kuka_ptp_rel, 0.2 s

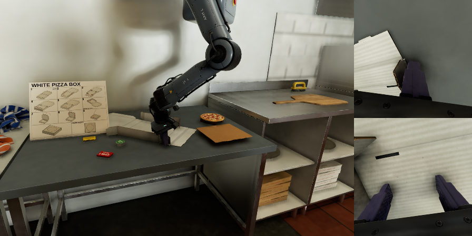R joints -13 -4 -38 75 28 -65 12, 238 -15 15, 0 0 -100, 1 100 0, 79. L joints -37 11 -5 96 -33 -51 6, 135 179 24, -1 -26 -97, 53 82 -22, 0. Torso joints 681. Base. Camera -279 1043 461, 36 -88 -31, -92 -39 2

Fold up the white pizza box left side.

R: GRIP(79.1)
L: PTP_REL {A1 1.40, A2 2.74, A3 -9.39, A4 0.91, A5 10.55, A6 -2.79, A7 -6.86}
